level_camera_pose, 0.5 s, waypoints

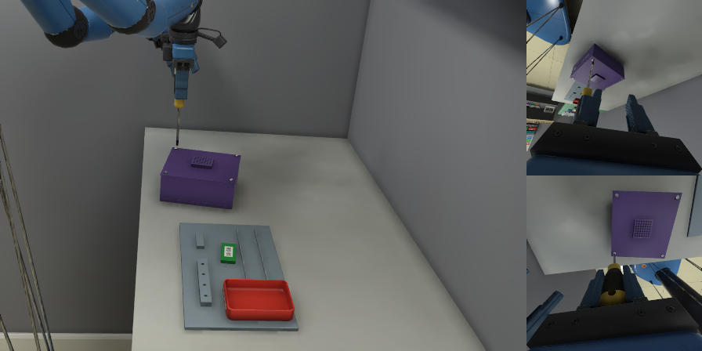R -145 511 1634, 1 100 3, 17 3 -98, 32. L -146 484 1741, 42 80 -44, 81 -11 58, 44. Base. Camera 735, 4 40 92, 99 -11 0
R464628659501600503517503402032 L463621685542580456581489558044 B500500500

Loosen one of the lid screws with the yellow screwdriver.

R464628658501600503418503442000
